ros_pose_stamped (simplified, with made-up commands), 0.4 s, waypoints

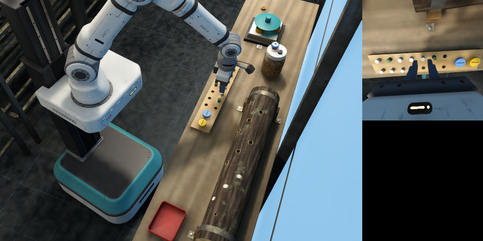R 493 282 65, 0 0 -100, 19 -98 0, 26. Base. Camera 839 -567 1161, -30 47 -83, 84 54 0
pose: {position: {x: 0.4932, y: 0.2823, z: 0.0652}, orientation: {x: -0.995, y: -0.096, z: 0.000, w: 0.000}}
gripper: {position: 0.0260}
base: {forward: 0.0000, left: 0.0000, turn_left: 0.000}

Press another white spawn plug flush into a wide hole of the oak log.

pose: {position: {x: 0.4940, y: 0.2817, z: 0.0335}, orientation: {x: -0.995, y: -0.097, z: 0.001, w: 0.000}}
base: {forward: -0.0001, left: 0.0000, turn_left: 0.000}
